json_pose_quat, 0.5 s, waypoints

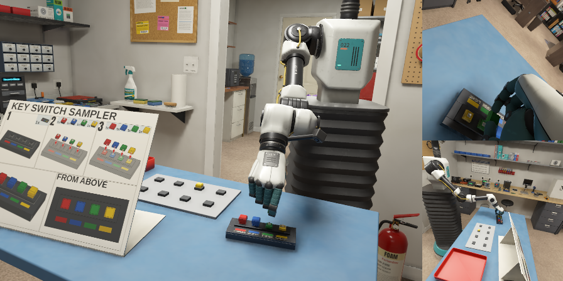R 648 -265 909, 0 0 -100, 99 -12 0, 6, tips 18 32 107, 18 60 108, 7 45 63, -10 43 56, -22 42 51. Base. Camera 1339 -319 1234, -96 -13 -23, -14 99 4
{"arm": {"position": [0.648, -0.265, 0.909], "rotation": [0.000, -0.749, -0.663, -0.001], "gripper": 0.006, "thumb": [0.018, 0.032, 0.107], "index": [0.018, 0.060, 0.108], "middle": [0.007, 0.045, 0.063], "ring": [-0.010, 0.043, 0.056], "little": [-0.022, 0.042, 0.051]}, "base": [0.000, 0.000, 0.000]}

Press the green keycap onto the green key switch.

{"arm": {"position": [0.647, -0.268, 0.888], "rotation": [0.001, -0.746, -0.666, -0.001], "gripper": 0.000, "thumb": [0.018, 0.040, 0.102], "index": [0.020, 0.049, 0.103], "middle": [0.007, 0.044, 0.063], "ring": [-0.011, 0.044, 0.055], "little": [-0.021, 0.042, 0.051]}}
